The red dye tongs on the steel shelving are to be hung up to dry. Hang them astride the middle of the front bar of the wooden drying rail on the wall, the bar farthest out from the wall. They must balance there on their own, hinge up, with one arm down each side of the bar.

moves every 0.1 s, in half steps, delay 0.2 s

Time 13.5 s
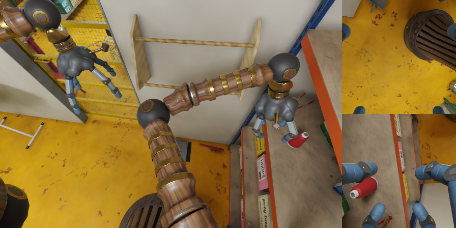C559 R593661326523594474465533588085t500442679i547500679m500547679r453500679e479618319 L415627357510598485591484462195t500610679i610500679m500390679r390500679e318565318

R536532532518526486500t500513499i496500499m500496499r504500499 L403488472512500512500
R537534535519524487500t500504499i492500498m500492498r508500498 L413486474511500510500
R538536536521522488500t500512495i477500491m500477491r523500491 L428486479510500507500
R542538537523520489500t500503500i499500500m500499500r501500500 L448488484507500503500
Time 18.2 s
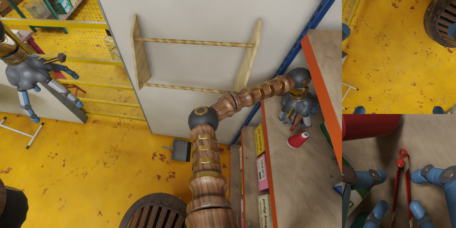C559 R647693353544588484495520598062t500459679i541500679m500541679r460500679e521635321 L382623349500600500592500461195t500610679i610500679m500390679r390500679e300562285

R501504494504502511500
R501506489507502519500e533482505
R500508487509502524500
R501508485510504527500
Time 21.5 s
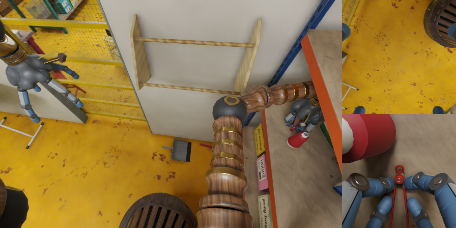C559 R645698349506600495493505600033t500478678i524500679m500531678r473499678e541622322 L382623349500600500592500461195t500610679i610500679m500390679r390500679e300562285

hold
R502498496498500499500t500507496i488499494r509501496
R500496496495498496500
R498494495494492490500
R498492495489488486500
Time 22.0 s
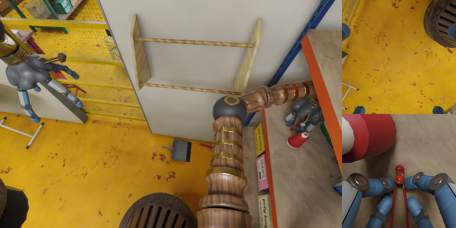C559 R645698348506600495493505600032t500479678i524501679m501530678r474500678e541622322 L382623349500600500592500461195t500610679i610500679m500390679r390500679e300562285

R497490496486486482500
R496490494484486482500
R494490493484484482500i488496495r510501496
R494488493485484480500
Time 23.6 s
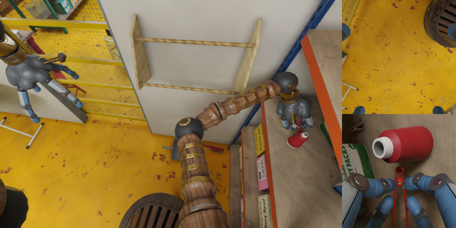C559 R641687344556580478466546582028t500480677i523501678m502527677r476499677e508645316 L382623349500600500592500461195t500610679i610500679m500390679r390500679e300562285

hold
R499496497501500498500
R496490494499496497500
R488480488494490493500
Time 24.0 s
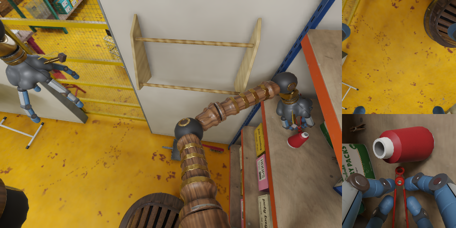C559 R641687344556580478467546582028t500480677i523501678m502528677r477499677e508645316 L382623349500600500592500461195t500610679i610500679m500390679r390500679e300562285

R479468483490486489500
R474460481485480484500
R471454477484476483500t501505497i488493494r506501497
R470454475482474483500t501505497
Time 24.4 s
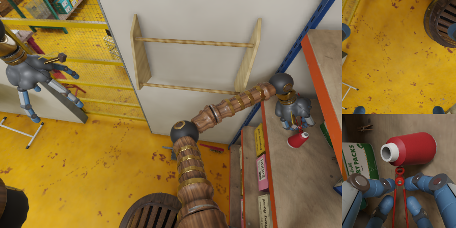C559 R638683342561576478464552578028t500480678i523501678m502528678r477499677e502648314 L382623349500600500592500461195t500610679i610500679m500390679r390500679e300562285

R470454475482474483500t501505498
R470456475483472485500t501505498i488494494m495496498
R470456475483472485500t501505498
R472456476482472487500t501505497
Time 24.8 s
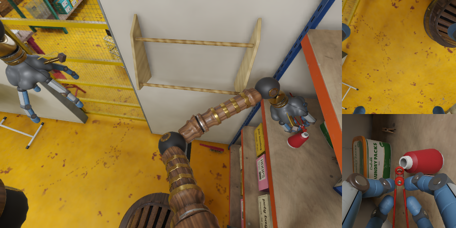C559 R632673337574564482457566562028t500480677i523500678m502528678r477499677e490657306 L382623349500600500592500461195t500610679i610500679m500390679r390500679e300562285

R472458476481472489500t501505497
R470462479480472491500t501505497r505501498
R469464481482470491500t501505498
R470462484481470493500t501505498e482530463
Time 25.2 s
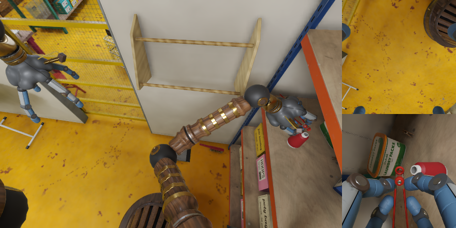C559 R625663333583555492453578541028t500480677i523500678m501527677r477499677e481665296 L382623349500600500592500461195t500610679i610500679m500390679r390500679e300562285

R469464486480472495500t501505498
R468464489478472496500t501505497
R466464493478472496500t501505497
R466464497478472496500t501505497m495496498
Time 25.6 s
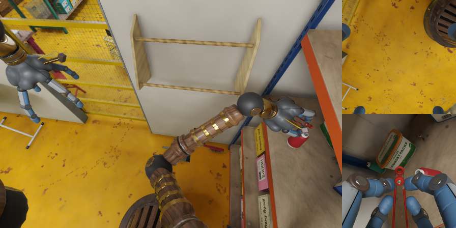C559 R618655330587550503450585518028t500480678i523500678m501527677r476499677e477671288 L382623349500600500592500461195t500610679i610500679m500390679r390500679e300562285

R465462499477474498500t501505497
R462462502476476500500t501505497
R459460507473476501500t501505497
R455456510471478500500t501505498
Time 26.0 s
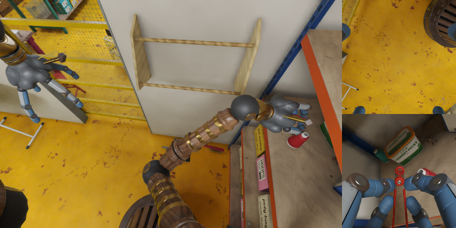C559 R610647330586549513452587491028t500480677i523500678m501527677r477499677e474673284 L382623349500600500592500461195t500610679i610500679m500390679r390500679e300562285

R451454515471480502500t501505498
R445450523471482504500t501505498
R435446534472484502500t501506497
R429446544473488501500t501506497m495497498
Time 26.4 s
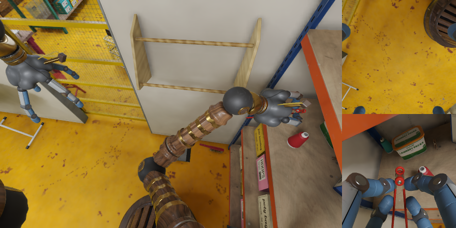C559 R600638333584552516456582464028t500480677i523500678m501527677r476499677e470668287 L382623349500600500592500461195t500610679i610500679m500390679r390500679e300562285

R423450550477492498500t501505497
R422454554482496496500t501505497
R423456556487498494500t501505498
R420460557491500491500t501505498
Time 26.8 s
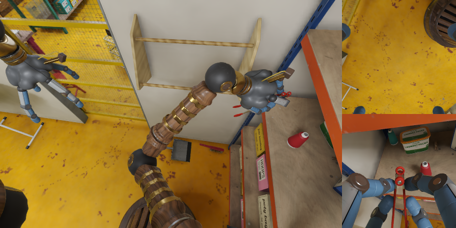C559 R584627342582555513460573444028t500480677i523501678m500527677r476499677e462658291 L382623349500600500592500461195t500610679i610500679m500390679r390500679e300562285

R418464556494502488500t501505498m496497499
R418468556497502488500t501506497e486490496
R415474557499502488500t501506497r506502497e488492497
R413478554500502487500t501505497e488492497
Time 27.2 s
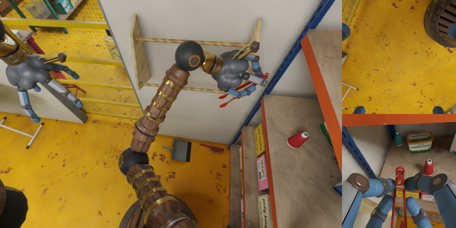C559 R566618355586550509465571439028t500480678i523501678m500527677r476498677e456653291 L382623349500600500592500461195t500610679i610500679m500390679r390500679e300562285

R409484552501502485500t501505497
R410488550502502486500t501505497
R412494547502500486500t501505498
R419496541501498487500t501505498
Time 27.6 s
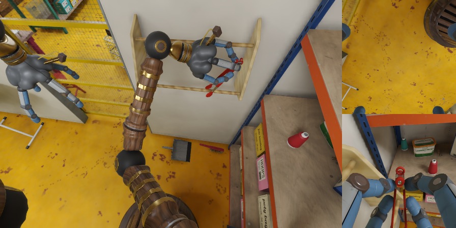C559 R546613368591541507472574439028t500480677i523501678m500527677r476499677e453651289 L382623349500600500592500461195t500610679i610500679m500390679r390500679e300562285

R430500531502498490500t501505498
R449500520503498493500t501506497m497497498r506503497
R468500511t501505497
R484498506501498498500t501505497
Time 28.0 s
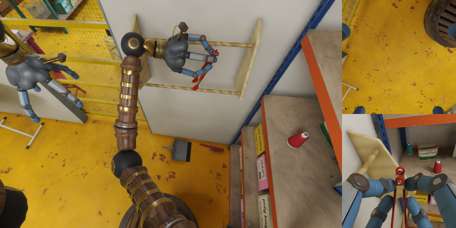C559 R528612377595531507479577440028t500480677i523501678m500527677r476499677e451651288 L382623349500600500592500461195t500610679i610500679m500390679r390500679e300562285

R496498500t501505498m497497499
Rt501505498
Rt501505498r505502498
Rt501505497
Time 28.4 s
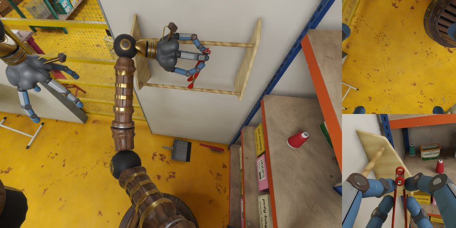C559 R523612379595529508482578440028t500480677i523501678m501528677r477499677e450650288 L382623349500600500592500461195t500610679i610500679m500390679r390500679e300562285

R501502498499500502500t501504498i490494495m497498499r504502498
R500510500t501503498i491495495m497499499r503502498
R498522504498500504500t501503499i492495496m497500500r502502499
R497540507495500506500t501502499i493495496
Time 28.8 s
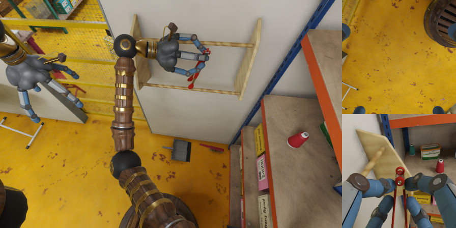C559 R523612379595529508482578440028t500480677i523501678m501528677r476499677e450650288 L382623349500600500592500461195t500610679i610500679m500390679r390500679e300562285

R493556510492500507500t501502499i493495497r502502499
R491568514491500509500t501502499i494495497r502503499
R489576515491500509500t501502499
R490576513491500509500t501502499
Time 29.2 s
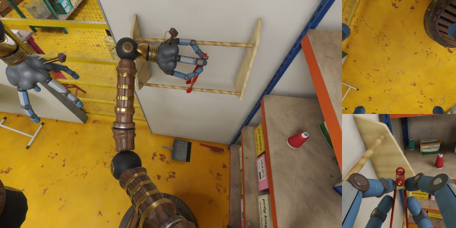C559 R522621382594533507479575437030t500480678i523502678m501529678r475499677e451651287 L382623349500600500592500461195t500610679i610500679m500390679r390500679e300562285

R489572510491500509500t501502499
R487568509493502510500
R484562506494502508500t501502499r502504499
R484556501t501502499
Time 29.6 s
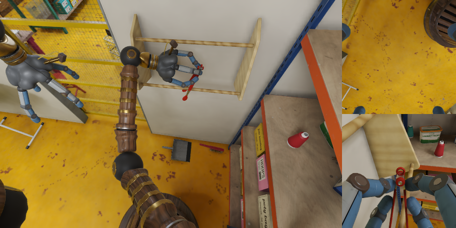C559 R519638385592539504474569432030t500480678i523502678m501529678r475498678e452653287 L382623349500600500592500461195t500610679i610500679m500390679r390500679e300562285

R485552499497500505500t501502499
R485546499499502506500t501501499
R486540498
R487532499
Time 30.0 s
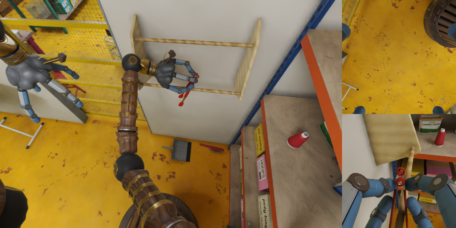C559 R515651386591542502471565430030t500480678i523502678m501529678r475499678e452655286 L382623349500600500592500461195t500610679i610500679m500390679r390500679e300562285

R490526498
R492518498
R496512498
hold
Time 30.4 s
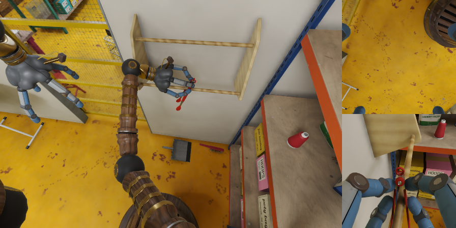C559 R512659386590543501469565430031t500479677i524502678m502529678r475499678e453656285 L382623349500600500592500461195t500610679i610500679m500390679r390500679e300562285

hold
hold
R501502498t500501500i497498499m497499500r501502500
Rt500501500i499500500m499500500r500499500
Rt500499500i501500500m500501500r499500500
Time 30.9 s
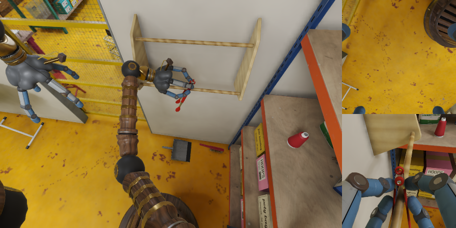C559 R512661386590544501469565430031t500479678i524501678m503529678r475499677e453656285 L382623349500600500592500461195t500610679i610500679m500390679r390500679e300562286

Rt500498500i501500500m499502500r498501500
Rt500497500i502499500m499503500r497501500
Rt500497500i503499500m499504500r496501500
Rt500488500i511499500m498510500r491501500
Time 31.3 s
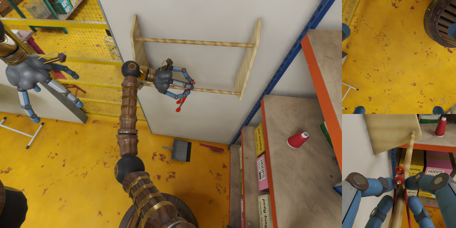C559 R511661386590544501469565430033t500477678i525501679m504530678r474498678e453656285 L382623349500600500592500461195t500610679i610500679m500390679r390500679e300562285

Rt500483501i517499500m498515501r485501501
R501498498t500483501i517500500m497515501r484501501
Ri511500500m498509501r490501501
Rt500495500m499502500
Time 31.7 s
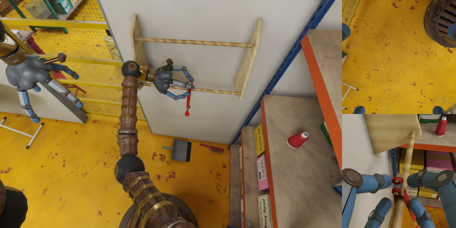C559 R512661386590544501469565430053t500466678i534500679m502538678r466499678e453656285 L382623349500600500592500461195t500610679i610500679m500390679r390500679e300562285

R502498496m500498500r498500500
Rm500498500
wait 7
R502492496
R502482496
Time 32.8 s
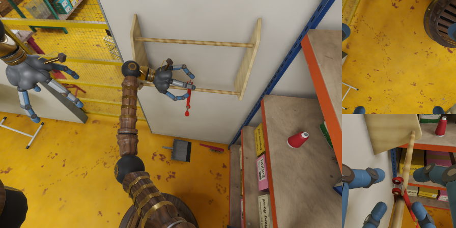C559 R511661386590544501469565430070t500455679i545500679m500545679r455500679e453656285 L382623349500600500592500461195t500610679i610500679m500390679r390500679e300562285

R502468496
R502450496
R500438496e497476516
R497432492
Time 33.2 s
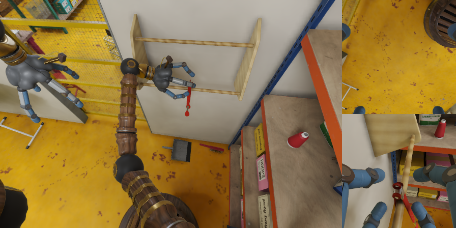C559 R511656386590544501469565430070t500455679i545500679m500545679r455500679e452655285 L382623349500600500592500461195t500610679i610500679m500390679r390500679e300562285

R491428481
R479428464
R470436455
R469444452
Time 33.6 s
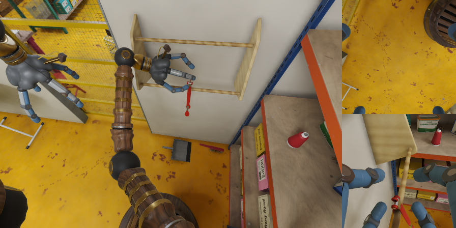C559 R510643385590544501469565430070t500455679i545500679m500545679r455500679e450650287 L382623349500600500592500461195t500610679i610500679m500390679r390500679e300562285

R477458460
R487474472
R494486484
R499494493
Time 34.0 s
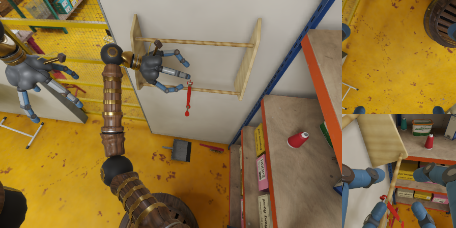C559 R504631375590544502469565430070t500455679i545500679m500545679r455500679e444649282 L382623349500600500592500461195t500610679i610500679m500390679r390500679e300562285

hold
hold
hold
hold
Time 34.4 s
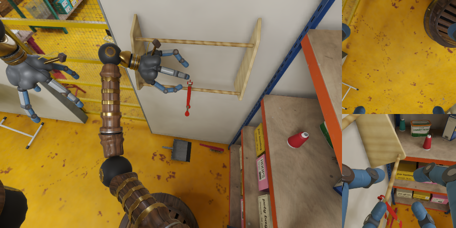C559 R503630374590544501469565430070t500455679i545500679m500545679r455500679e443648282 L382623349500600500592500461195t500610679i610500679m500390679r390500679e300562286

hold
hold
hold
hold
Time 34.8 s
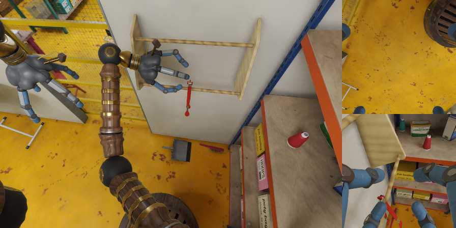C559 R503630374590544501469565430070t500455679i545500679m500545679r455500679e443648282 L382623349500600500592500461195t500610679i610500679m500390679r390500679e300562286

hold
hold
hold
hold
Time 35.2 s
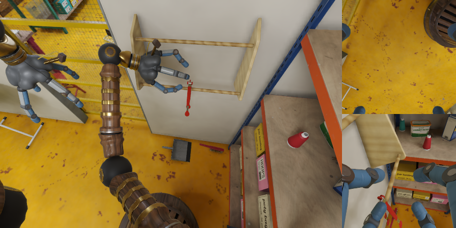C559 R503630374590544501469565430070t500455679i545500679m500545679r455500679e443648282 L382623349500600500592500461195t500610679i610500679m500390679r390500679e300562286

done
